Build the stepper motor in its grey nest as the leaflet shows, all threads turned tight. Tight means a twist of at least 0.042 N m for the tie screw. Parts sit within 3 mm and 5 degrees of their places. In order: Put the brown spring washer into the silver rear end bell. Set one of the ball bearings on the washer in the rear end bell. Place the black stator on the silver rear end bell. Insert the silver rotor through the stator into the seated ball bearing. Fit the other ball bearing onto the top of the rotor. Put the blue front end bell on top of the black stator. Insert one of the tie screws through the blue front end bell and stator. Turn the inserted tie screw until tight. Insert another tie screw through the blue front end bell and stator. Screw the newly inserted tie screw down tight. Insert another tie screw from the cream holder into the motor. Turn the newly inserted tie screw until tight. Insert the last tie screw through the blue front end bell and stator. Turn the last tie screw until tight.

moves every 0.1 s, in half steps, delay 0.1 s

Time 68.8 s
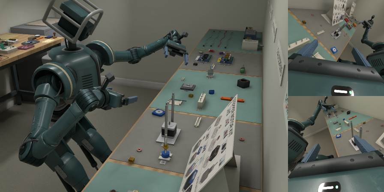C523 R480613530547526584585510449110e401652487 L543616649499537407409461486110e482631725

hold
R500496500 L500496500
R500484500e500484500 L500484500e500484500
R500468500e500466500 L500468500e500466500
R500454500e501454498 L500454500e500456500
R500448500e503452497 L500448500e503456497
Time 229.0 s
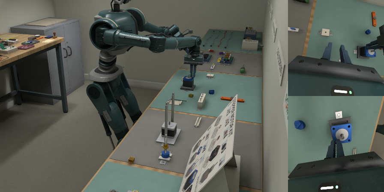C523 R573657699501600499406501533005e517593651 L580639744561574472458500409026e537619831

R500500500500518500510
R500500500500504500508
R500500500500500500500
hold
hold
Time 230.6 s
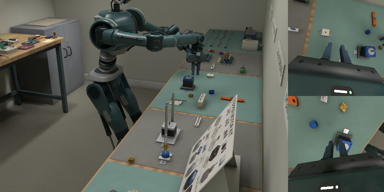C523 R575649683501600499402501478018e512589642 L580639744561574472458500409026e537619831

R509500414500444500500
R509500414500442500500
R507502414500444500500
R507502414500444500500
R506502415498444499500
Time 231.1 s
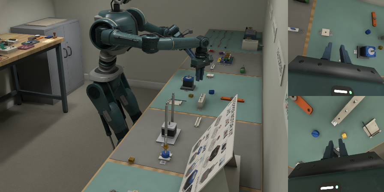C523 R577649660501600500425500433018e507589633 L580639744561574472458500409026e537619831

R507504418498442499500
R506512431500442500500
R505524448500448500500
R505532469500466500500
R502532486
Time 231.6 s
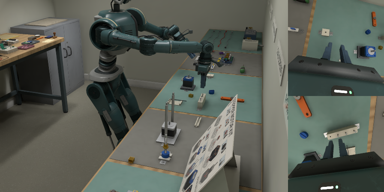C523 R579652641500600500467500406018e505591630 L580639744561574472458501409026e537619831

R502524496
R500514500
R500506500
hold
R500500500
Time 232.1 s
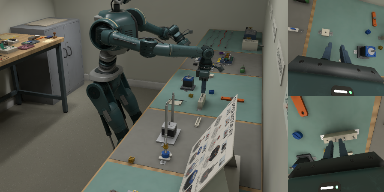C523 R579657639500600499473499404018e505593631 L580639744561574472458501409026e537619831

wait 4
R499502502
R498506504
R498510504
R499512502
R499510502501500498500
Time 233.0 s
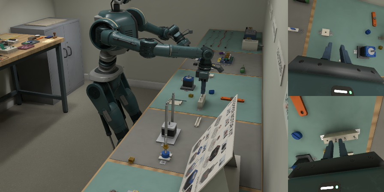C523 R579658639500600499473499404018e505594631 L580639744561574472458500409026e537619831

R499510502
hold
R500504500
R500502500500500500482
hold
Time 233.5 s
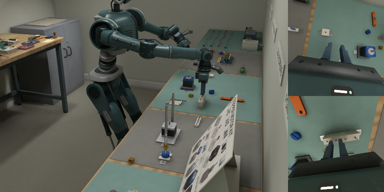C523 R579660640501600500473500404018e504595630 L580639744561574472458500409026e537619831

hold
hold
hold
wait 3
R500494500498454499500
R500484500498410499500
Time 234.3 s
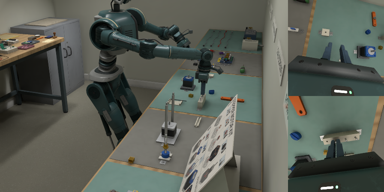C523 R579660640501600500473500404005e504595630 L580639744561574472458501409026e537619831

R500462500500390500500
R500442500500388500500
R500424500500386500500
R498418504500386500500
R494426513500388500500
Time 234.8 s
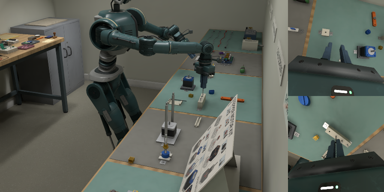C523 R579649640501600499561499420005e504590629 L580639744561574472458501409026e537619831

R490442528500388500500
R483464549497388501500
R478482567497388501500e496482498
R473494578500388500500
R471498581502388501500
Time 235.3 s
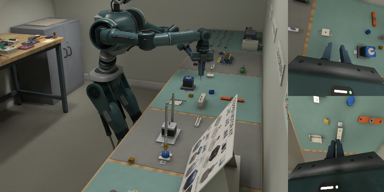C523 R575636649501600499599499510005e503583628 L580639744561574472458501409026e537619831

R470500583501388503500
R472500584499388502500
R472500584500388500500
R472500584500388500500
R472500584499388502500
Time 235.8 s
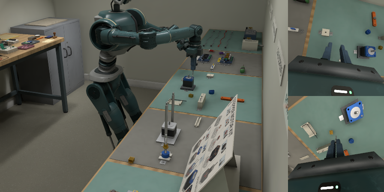C523 R568635671501600499543500590005e505583630 L580639744561574472458500409026e537619831

R474502580499388502500
R476512570502388501500
R481522555502396501500
R488528532500434500500
R495530517500474500500
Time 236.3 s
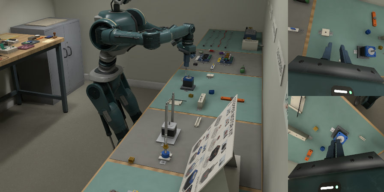C523 R561638690501600499447501585005e509585636 L580639744561574472458501409026e537619831

R498524506
R500516500
hold
hold
hold
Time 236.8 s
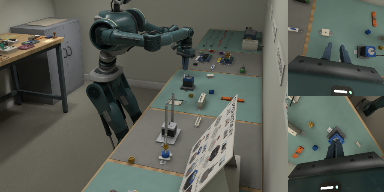C523 R560643693501600500437501578005e510587637 L580639744561574472458500409026e537619831

hold
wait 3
Re500486500
Re501472503
Re499462502
hold
